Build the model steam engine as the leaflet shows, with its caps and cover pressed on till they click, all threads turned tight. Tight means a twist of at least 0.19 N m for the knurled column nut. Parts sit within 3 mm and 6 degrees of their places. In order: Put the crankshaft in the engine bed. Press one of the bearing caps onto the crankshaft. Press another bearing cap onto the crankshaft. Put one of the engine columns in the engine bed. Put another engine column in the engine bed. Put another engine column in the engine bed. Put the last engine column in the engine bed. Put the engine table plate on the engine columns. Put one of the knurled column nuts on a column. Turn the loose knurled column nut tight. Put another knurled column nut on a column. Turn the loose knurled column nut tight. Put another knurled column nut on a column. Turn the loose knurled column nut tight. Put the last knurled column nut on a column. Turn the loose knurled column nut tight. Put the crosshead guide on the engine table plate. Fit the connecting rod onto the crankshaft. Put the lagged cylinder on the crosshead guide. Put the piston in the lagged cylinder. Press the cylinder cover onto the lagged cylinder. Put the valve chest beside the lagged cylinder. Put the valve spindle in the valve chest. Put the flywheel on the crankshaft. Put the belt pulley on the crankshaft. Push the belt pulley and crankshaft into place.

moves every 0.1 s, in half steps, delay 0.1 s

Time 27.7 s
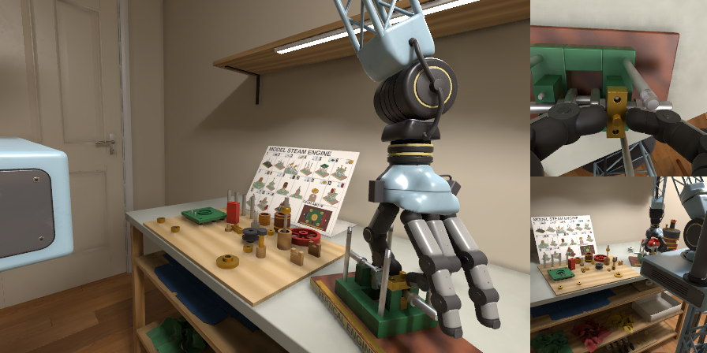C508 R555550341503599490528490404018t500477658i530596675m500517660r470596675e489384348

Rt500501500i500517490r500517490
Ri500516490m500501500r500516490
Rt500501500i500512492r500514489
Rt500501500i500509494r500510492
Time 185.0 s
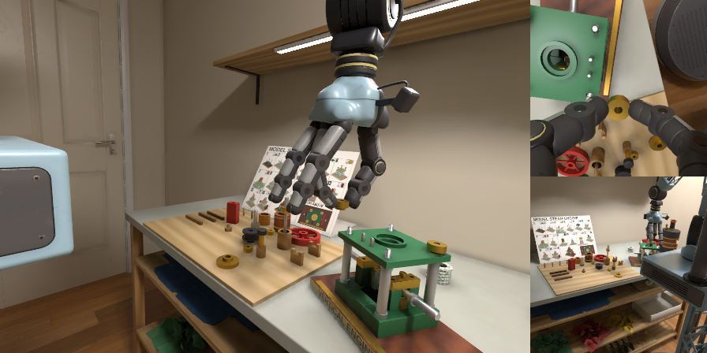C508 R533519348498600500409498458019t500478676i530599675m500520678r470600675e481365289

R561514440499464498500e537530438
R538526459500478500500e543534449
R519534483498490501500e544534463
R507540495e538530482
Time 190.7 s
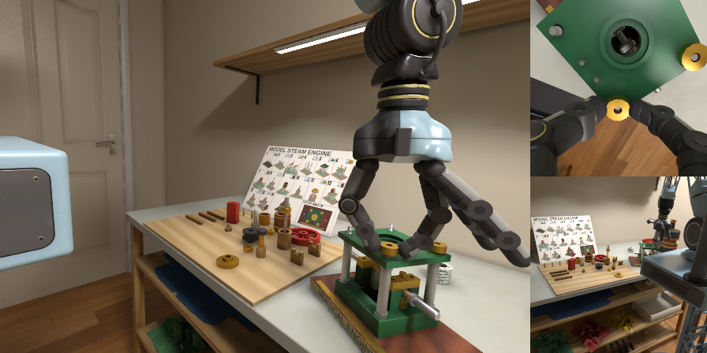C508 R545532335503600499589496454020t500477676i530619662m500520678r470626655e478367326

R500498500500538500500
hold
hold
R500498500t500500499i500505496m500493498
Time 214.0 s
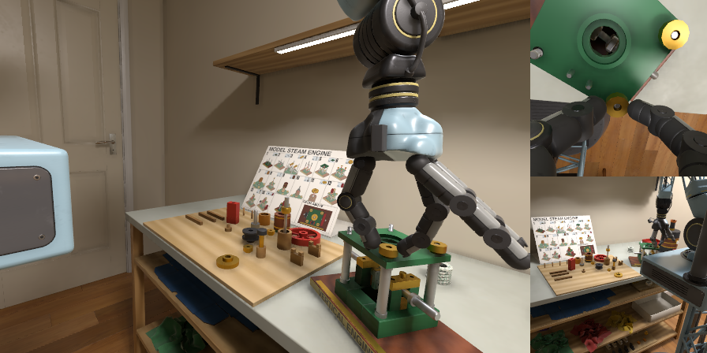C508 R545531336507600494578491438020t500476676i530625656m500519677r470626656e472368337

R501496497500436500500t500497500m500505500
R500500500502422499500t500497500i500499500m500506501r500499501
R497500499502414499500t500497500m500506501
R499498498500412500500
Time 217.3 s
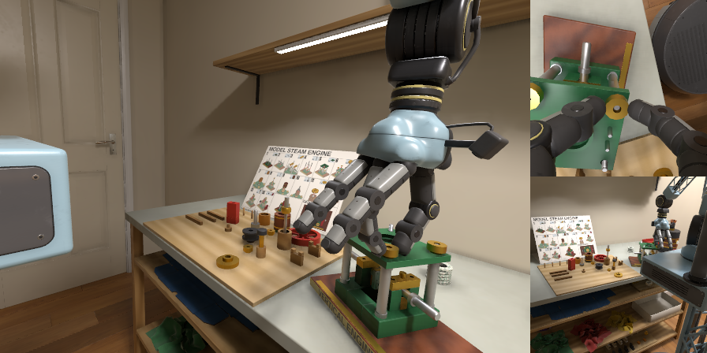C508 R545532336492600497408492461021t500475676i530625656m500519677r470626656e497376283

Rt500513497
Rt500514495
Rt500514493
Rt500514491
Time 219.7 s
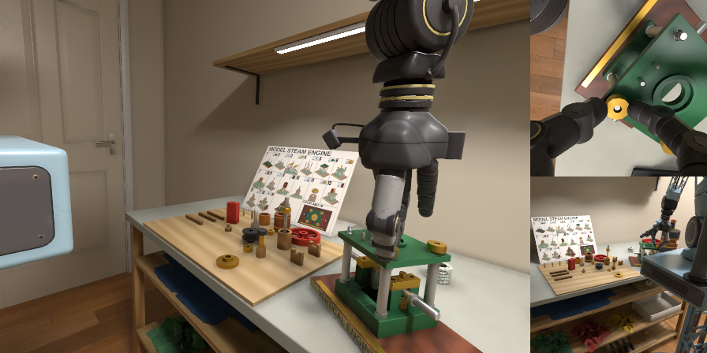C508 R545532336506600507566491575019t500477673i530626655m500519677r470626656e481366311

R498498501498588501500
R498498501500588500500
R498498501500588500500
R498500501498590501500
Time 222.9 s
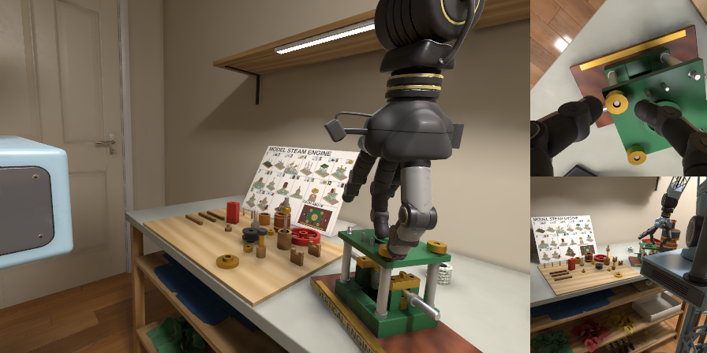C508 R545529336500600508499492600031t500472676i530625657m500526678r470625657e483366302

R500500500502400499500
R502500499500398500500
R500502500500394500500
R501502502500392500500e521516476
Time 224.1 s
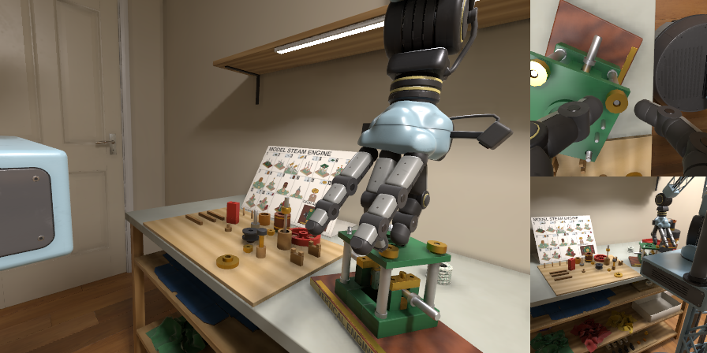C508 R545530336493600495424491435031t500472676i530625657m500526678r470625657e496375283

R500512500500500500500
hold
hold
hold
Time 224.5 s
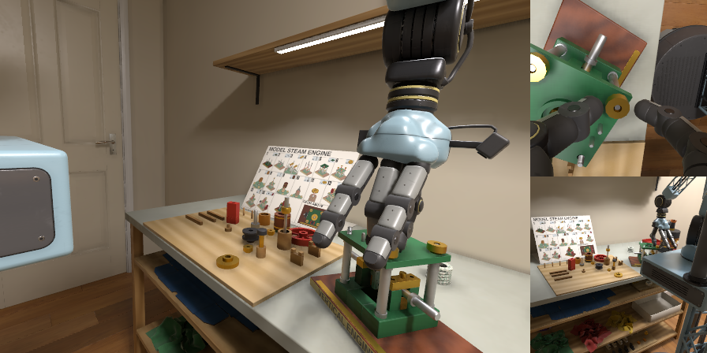C508 R545532336493600494428491432031t500472676i530625657m500526678r470625657e498377281

Ri500501499m500489501r500501499
Rt500507500m500481495
Rt500511500i500501499m500480494
Rt500515500m500479491
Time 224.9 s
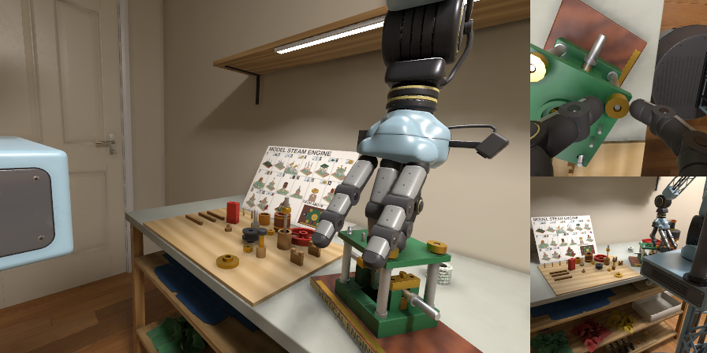C508 R545532336493600494427491432023t500473676i530625657m500519678r470626656e498377281

Rt500516499m500479491
Rt500516497
Rt500515494
Rt500514491
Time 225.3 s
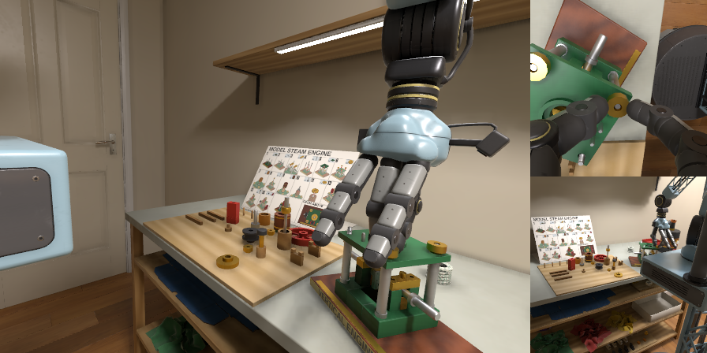C508 R545532336494600495427492432017t500478678i530625657m500518678r470626656e498377281

Rt500512490
Rt500510490
Rt500511490
hold
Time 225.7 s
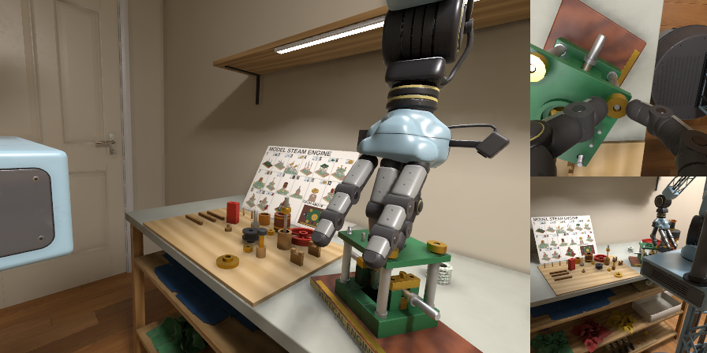C508 R545532336493600494427491432017t500477674i530625657m500517677r470626656e498377281

R501502502500506500500
R503504501500530500500e508508487
R503506501500560500500
R504506501500588500500t500496508
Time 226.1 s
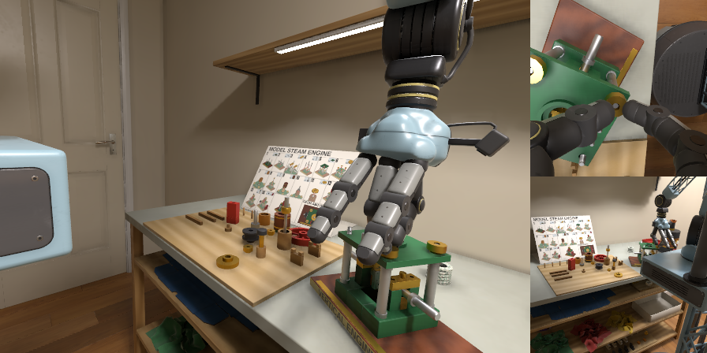C508 R544531336493600495422491439006t500484668i530625657m500513675r470626656e498377280

R504506501500606500500t500501508
R504508501500614500500t500503507
R502512499500616500500t500499507
R497514499500614500500t500490508
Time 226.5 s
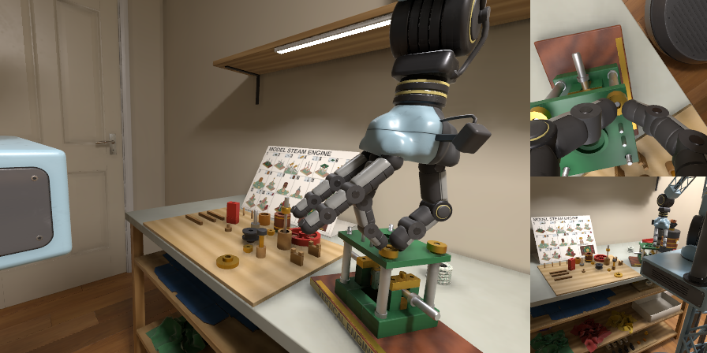C508 R545530336492600501401491506004t500487672i530625657m500514677r470626656e495374285

R496514499501612502500t500480509
R497516499501610504500
R499520498501610504500t500488501
R499520498501608502500t500482499
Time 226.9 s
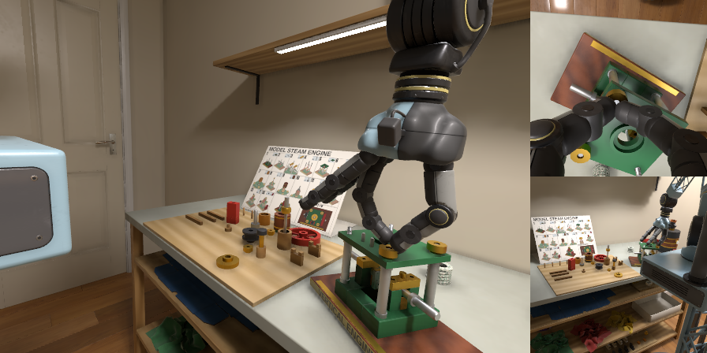C508 R545530336495600507437492577000t500486676i530625657m500505673r470626656e488369292

R499520498501606502500t500482498
R497514497501602502500t500478500
R497508499501598502500t500481501
R497504499500596500500t500499502
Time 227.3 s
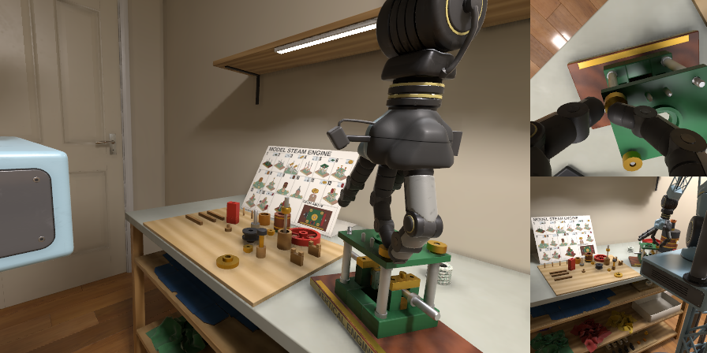C508 R545532336501600508510491599005t500470673i530625657m500499669r470626656e485367301

R498502501500594500500t500509502
R498502501500592500500t500513502
R498500501500592500500t500510501
R499500503500592500500
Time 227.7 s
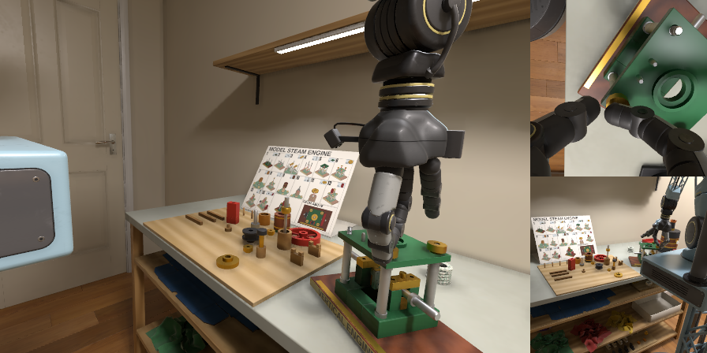C508 R545532335506600506571492570002t500471676i530625657m500496668r470626656e480366311

R499500503499590498500
R501500502497590499500t500502500
R501500502498590501500
R501500504500586500500
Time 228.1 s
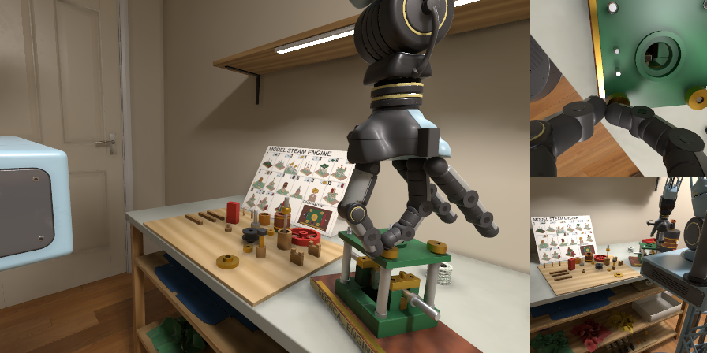C508 R545532335509600501599491509000t500476676i530625657m500497668r470626656e476366322

R501500502499578498500t500503499
R500500500499552498500t500504498
R500502500500522500500t500505498
Rt500503499
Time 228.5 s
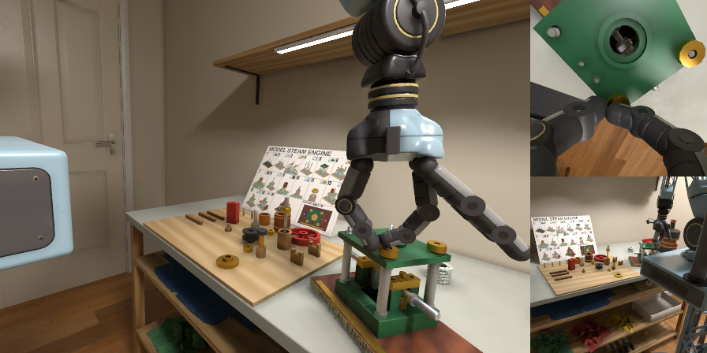C508 R545532336508600496590491457000t500477676i530625657m500497669r470626656e473367332

hold
Rt500502500i500500499m500512506r500499501
Rt500498500m500525509
Rt500494500i500501499m500531510
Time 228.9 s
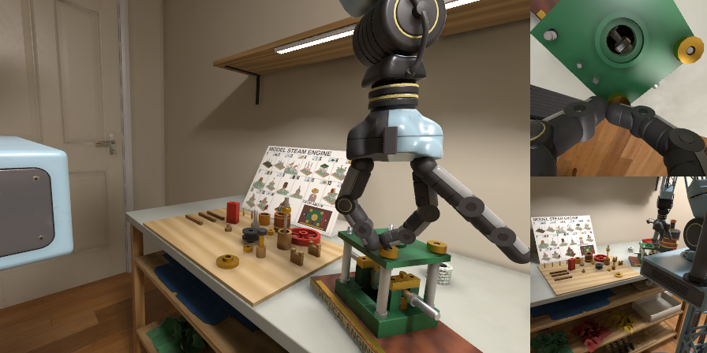C508 R545532335508600496589492455000t500477676i530624657m500498669r470626656e473367332

R502498499500492500500t500493500i500503497m500534510
R504492499500480500500t500496500i500503497m500533509
R504492499500460500500i500504496m500529507
R500494500500440500500i500503497m500504501
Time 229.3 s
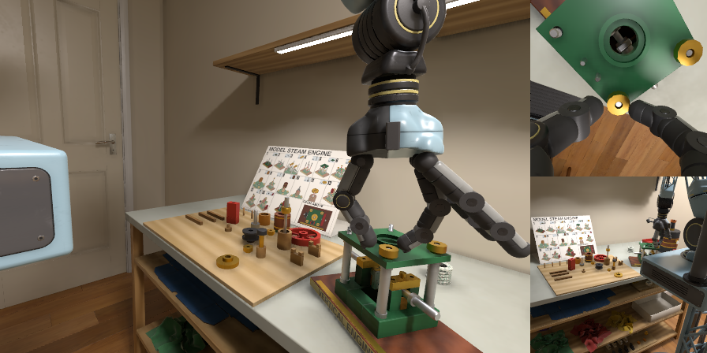C508 R545530336508600497592491461033t500472676i530621660m500528678r470625657e472367331

R499498498500426500500m500491498
R499498498500416500500m500488498
R500500500500412500500i500503497
R500500500500412500500
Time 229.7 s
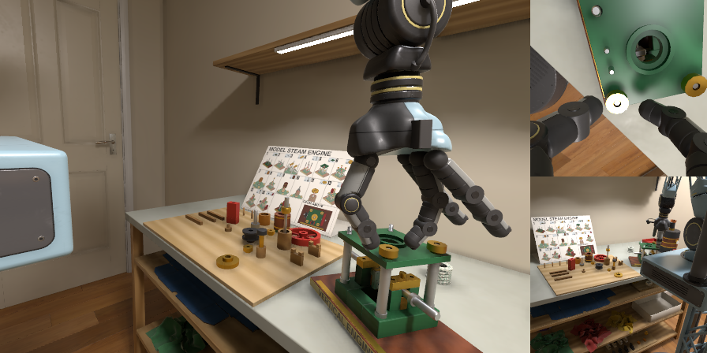C508 R545530335508600501599492512035t500472676i530620661m500529679r470625657e474365322

R502500499500412500500i500503497
R502498499502412499500i500503497
R499498498503410501500i500506495
R499500498501408502500
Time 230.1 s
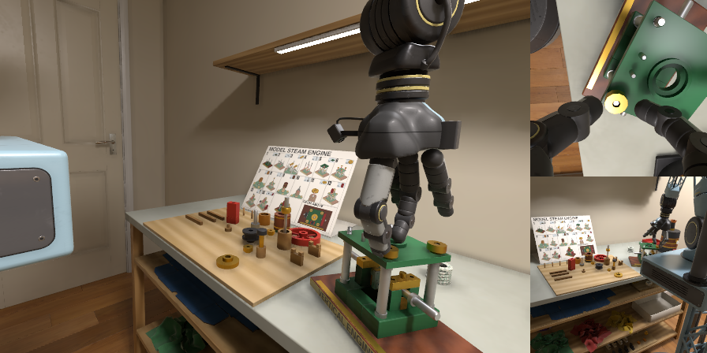C508 R545529336507600506571491570032t500472676i530618663m500527678r470625657e478365312

R502500499500406500500i500505496
R502500499500404500500i500503497
R500500500500402500500
R502500499501402502500
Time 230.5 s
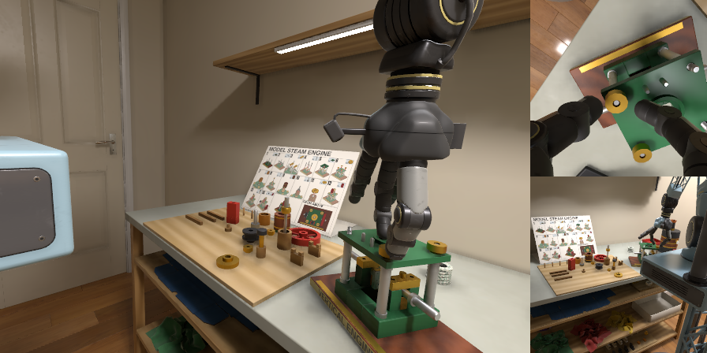C508 R545529336501600508508492599032t500472676i530623658m500527678r470625657e482366302

R500500500501400502500
R500500500500396500500
R501500502502394499500
R501502502501392502500
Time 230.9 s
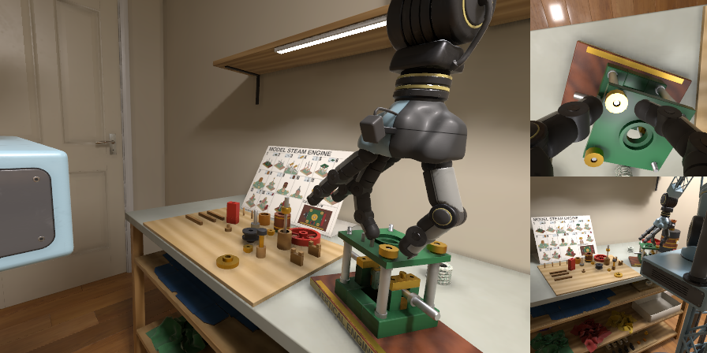C508 R545529336495600506437492578032t500472676i530625657m500527678r470625657e488369294

R502502499500390500500
R501502502500390500500
R499500503500390500500
R500500500500390500500
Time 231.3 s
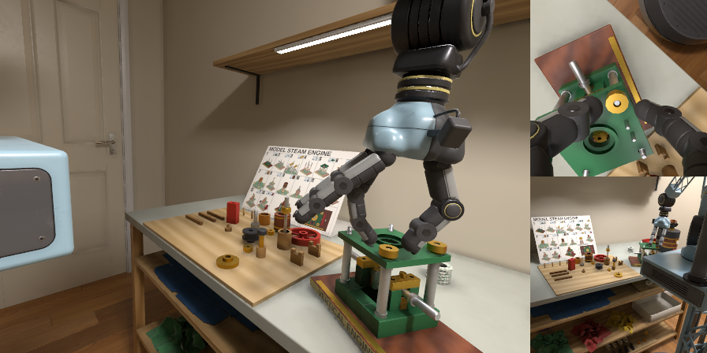C508 R545529336491600501401491507032t500472676i530625657m500527678r470625657e493373287

R500500500500402500500e519518464
R498502501500418500500e527528444
R499510498504448494500e522528437
R499522496511480488500e510518445
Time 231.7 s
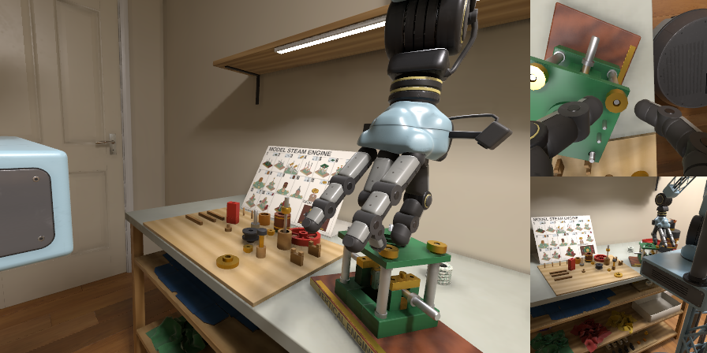C508 R545530336493600495422491438032t500472676i530625657m500527678r470625657e498377278

R496520499511498488500e501508468
Re498502488
R500502500
R500502500
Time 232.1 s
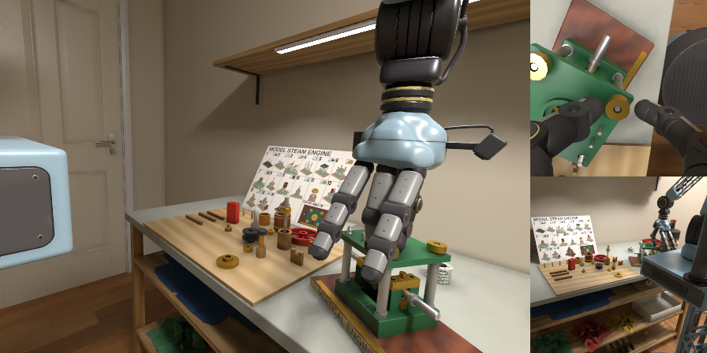C508 R545533336500600500427500431031t500472676i530625657m500527678r470625657e499380270

Rm500499500
Rt500503501m500495500
Rt500504501m500495500
Rt500504500m500495500
Rt500506500m500495500
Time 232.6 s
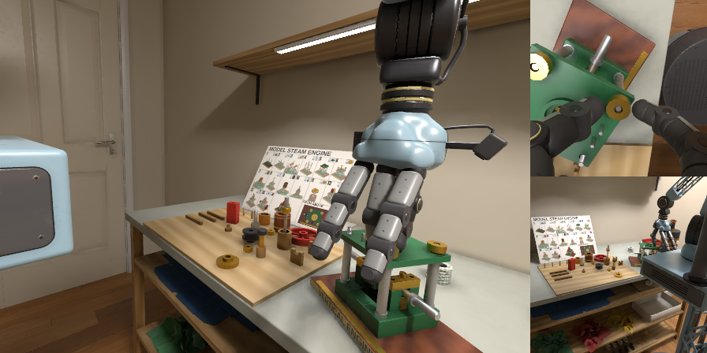C508 R545533336500600500427501432026t500473676i530625657m500523678r470625657e499379270

Rt500506500m500499500
Rt500502499m500496498
Rt500516493i500496504m500473488r500496503
Rt500530485i500493506m500454474r500493506
Rt500537480i500493506m500446464r500493506
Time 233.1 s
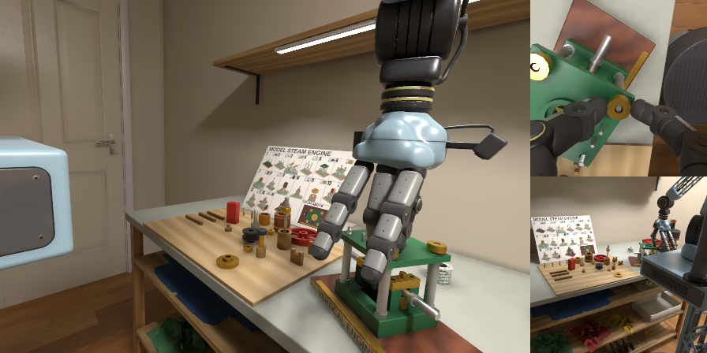C508 R545533336501600501427501432021t500477676i530624657m500521678r470624658e499379270

Ri500492506r500492506
Ri500492506r500492506
Ri500492506m500448466r500492506
Ri500492505r500492505
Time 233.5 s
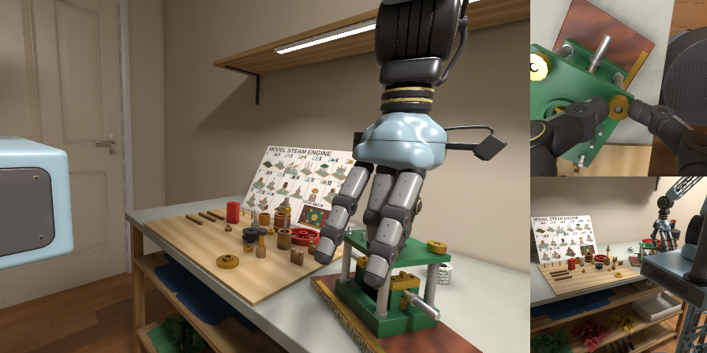C508 R545533336500600500427500432017t500479675i530614665m500518677r470614665e499380270

Ri500492505r500492505
Ri500493504r500492505
Ri500493504r500492505
hold
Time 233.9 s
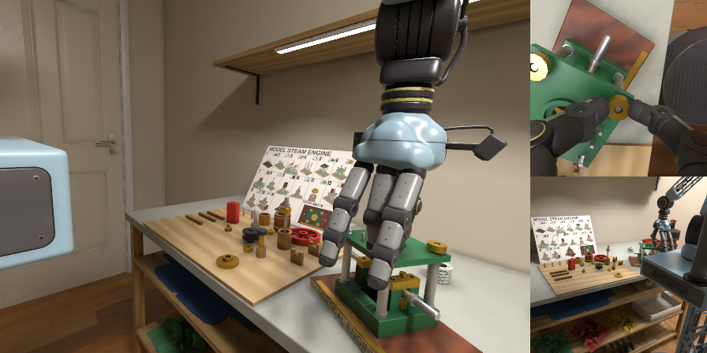C508 R545533336500600500427500432017t500479675i530605672m500518677r470605672e499380270

R500500500500524500500i500495502r500497501
R500500500500556500500
R498500501500580500500i500496501r500499500
R498500501500592500500i500496502r500497501
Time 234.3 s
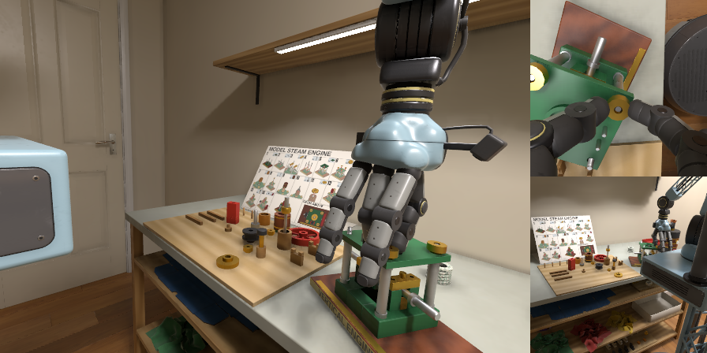C508 R545533336500600500415500447017t500479675i530598675m500518677r470599675e498378273

R500500500500598500500
R498500501500602500500r500496501
R498500501500590500500
R500500500500552500500
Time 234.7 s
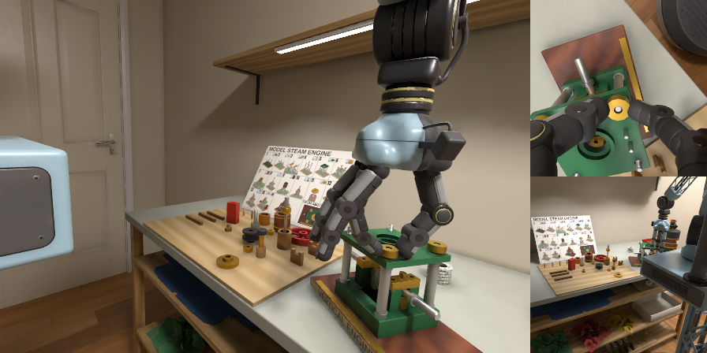C508 R545533336500600500401500516017t500479675i530595676m500518677r470595676e494373284

hold
hold
R498500501500536500500
R498500501500568500500
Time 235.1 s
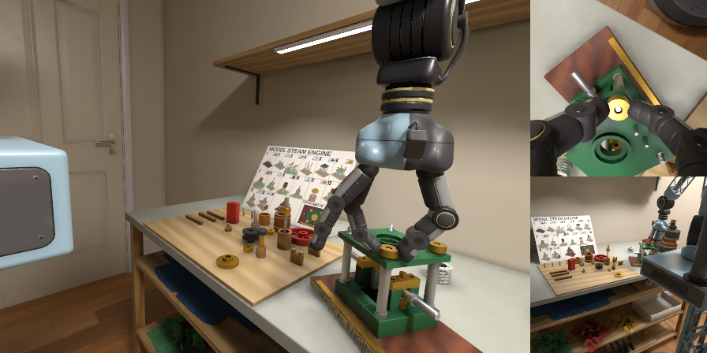C508 R545533336500600500408500538017t500479675i530594677m500518677r470594676e493372287

R500500500500552500500
R500500500500520500500
hold
hold
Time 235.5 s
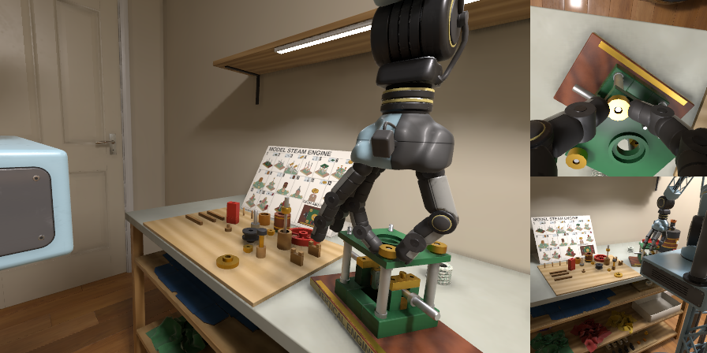C508 R545533336500600501426500567017t500479675i530594677m500518677r470594676e491371291

R498496501t500528487m500459477
R500492500501498502500t500510496m500484494
R500484500505488509500t500499500m500499500
R502478499511474513500m500500499
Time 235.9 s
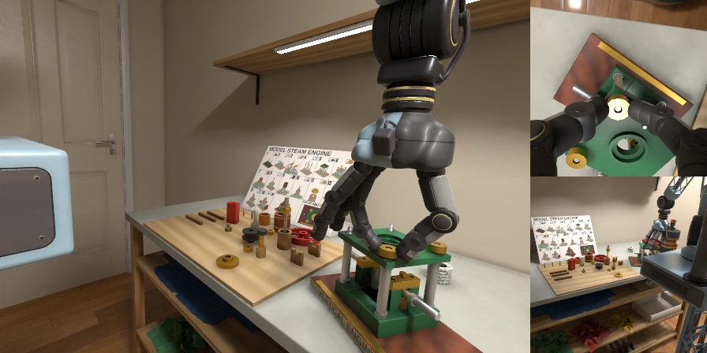C508 R545532336499600501425498566018t500478675i530594677m500519678r470594676e491371290

R502482499508454510500m500501500
R500494500504434505500t500497500i500509496m500506500r500509496
R501500502501412502500t500494501i500517491m500507501r500519490
R502502499500396500500t500495501i500522486r500518490
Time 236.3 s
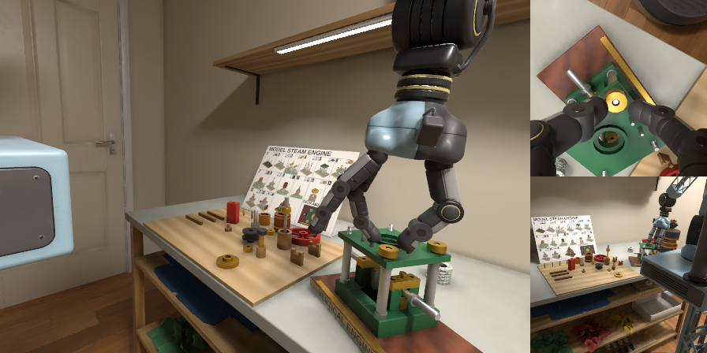C508 R545529336492600503405491531022t500476675i530599675m500521677r470599674e494374281

R500502500500390500500i500519487m500504501r500516490
R499500503500392500500i500513490r500512491
R500500500500406500500i500508494m500501500r500510492
R500502500501424497500t500499500i500503497
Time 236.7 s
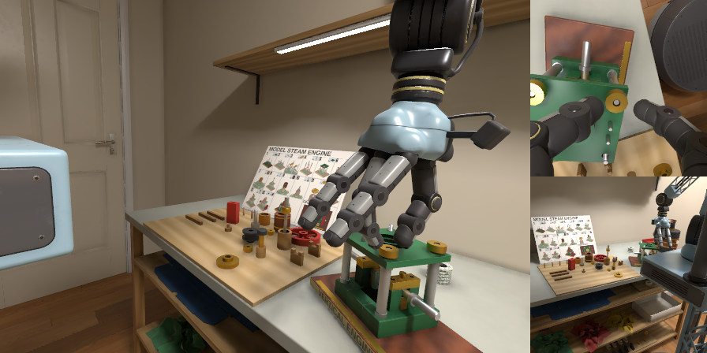C508 R545529336492600496412491454030t500473676i530621660m500526678r470619661e499379274

R500514500506456492500i500503497r500504497
R496524499511486488500
R497518499509500490500
hold
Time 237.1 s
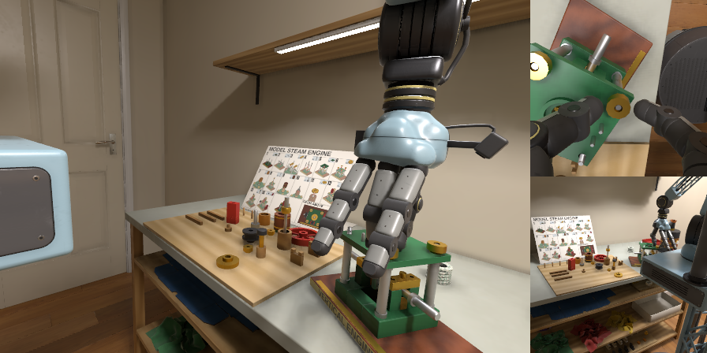C508 R545533336499600500427499431030t500472676i530624657m500526678r470625657e500380270

R500502500
hold
Rt500500501m500498500
Rt500504501m500495500
hold
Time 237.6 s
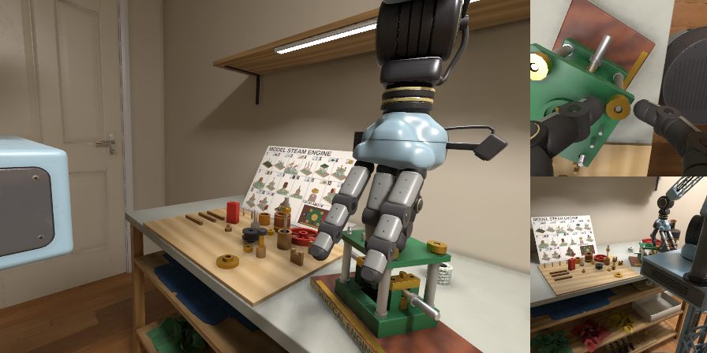C508 R545533336500600500427500432029t500473676i530624657m500525678r470625657e499380270

Rt500505500m500495500
Rt500506500m500495500
Rt500506500m500500499
Rt500501499m500498499
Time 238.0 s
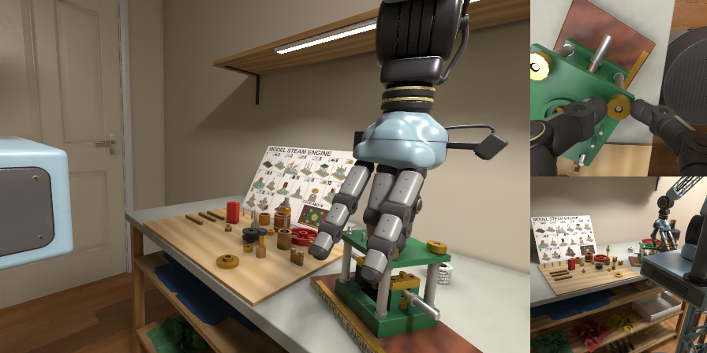C508 R545533336500600501427501432021t500477677i530624657m500521679r470625657e499379270

Rt500514494i500497503m500477490r500498502
Rt500527487i500493506m500457477r500495505
Rt500537479i500493506m500446464r500491507
Rt500536480i500492506r500492507
Ri500492506m500448465r500492506
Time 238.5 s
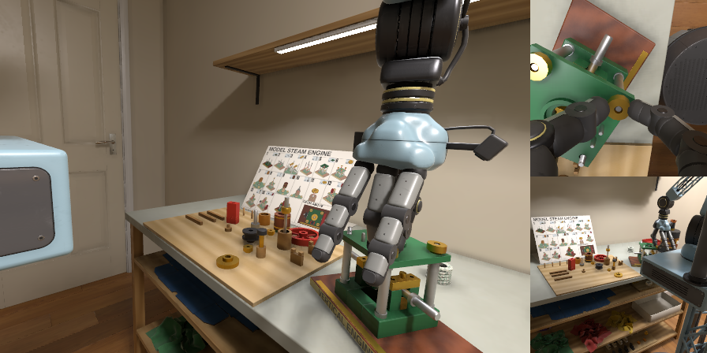C508 R545533336500600501427500432017t500479675i530619662m500519677r470619662e499380270

Ri500492506r500492506
Ri500492505r500492505
Ri500492505r500493505
Ri500493504r500494504
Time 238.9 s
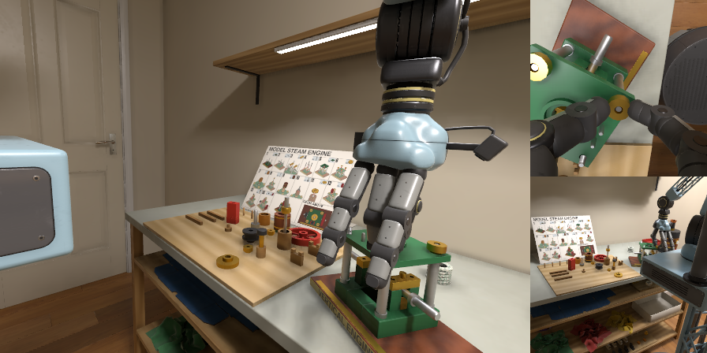C508 R545533336500600500427500432016t500479675i530610669m500519677r470609669e499380270

Ri500492504
R499500498500504500500r500500499
R497500499500524500500i500494503r500501499
R497500499500550500500i500494502r500499500e492490520
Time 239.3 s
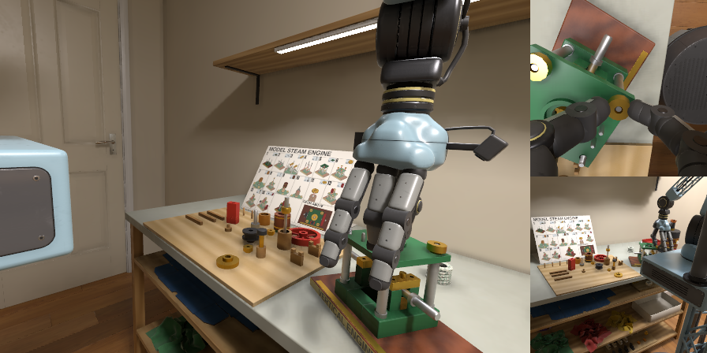C508 R545533336500600500426500432016t500479675i530600674m500519677r470604673e499380270

R498500501500570500500r500495503
R498500501500582500500
R498500501500586500500
R498500501498582501500
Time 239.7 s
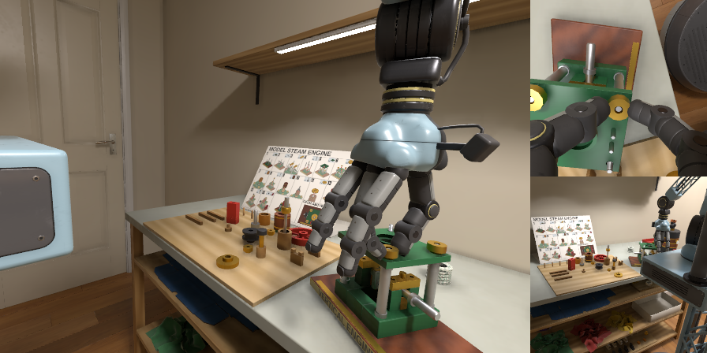C508 R545533336500600501404500473016t500479675i530594676m500519677r470601674e496376276

R498500501500552500500
R498500501500520500500
hold
hold
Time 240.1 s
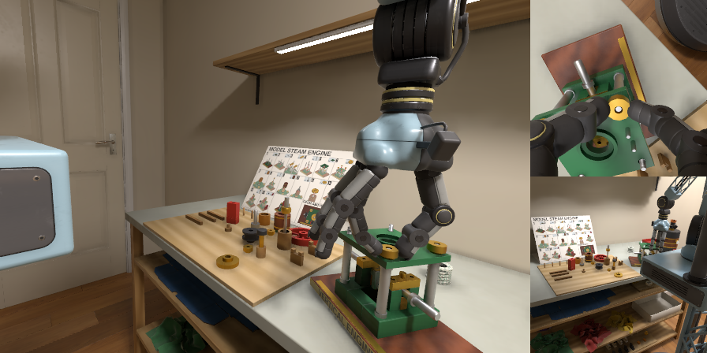C508 R545533336500600501401500512016t500479675i530594676m500519677r470600675e494374282

R498500501500528500500
R498500501500558500500
R498500501500580500500
R498500501500584500500
